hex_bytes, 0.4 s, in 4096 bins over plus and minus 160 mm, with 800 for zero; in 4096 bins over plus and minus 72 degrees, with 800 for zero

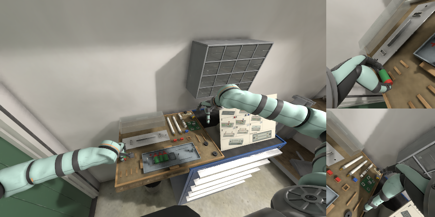R 214 392 437, 0 100 0, -24 0 97, 81, tips 13 -10 103, 20 89 104, 5 90 105. L -212 558 300, 2 100 -7, 24 -7 -97, 37, tips 13 -13 104, 20 -63 105, 5 -63 105. Base. Head -14 38. Camera 1580, 0 62 78, 100 0 0

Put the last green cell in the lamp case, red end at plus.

80080080080080080000080080080080080080080080080088C8843E080B8058D8B83800800800800800800800800800800800800800800
